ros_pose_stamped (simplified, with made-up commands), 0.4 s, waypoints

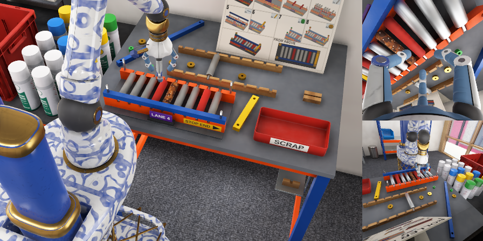R 456 -49 100, 1 0 -100, 93 37 1, 55, tips 0 -36 146, 31 18 147, -30 18 147. Base. Camera -529 -518 1077, 61 25 -75, 36 -93 -1
pose: {position: {x: 0.4555, y: -0.0486, z: 0.0999}, orientation: {x: 0.563, y: 0.826, z: 0.002, w: 0.002}}
gripper: {position: 0.0548}
thumb: {thumb_x: 0.0000, thumb_y: -0.0355, thumb_z: 0.1464}
index: {index_x: 0.0307, index_y: 0.0178, index_z: 0.1467}
middle: {middle_x: -0.0303, middle_y: 0.0179, middle_z: 0.1469}
base: {forward: 0.0000, left: 0.0000, turn_left: 0.000}

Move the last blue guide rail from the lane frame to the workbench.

pose: {position: {x: 0.3418, y: -0.1049, z: 0.1092}, orientation: {x: 0.682, y: 0.731, z: -0.002, w: -0.002}}
gripper: {position: 0.0551}
thumb: {thumb_x: 0.0000, thumb_y: -0.0360, thumb_z: 0.1464}
index: {index_x: 0.0309, index_y: 0.0180, index_z: 0.1467}
middle: {middle_x: -0.0305, middle_y: 0.0181, middle_z: 0.1469}
base: {forward: 0.0001, left: 0.0000, turn_left: 0.000}
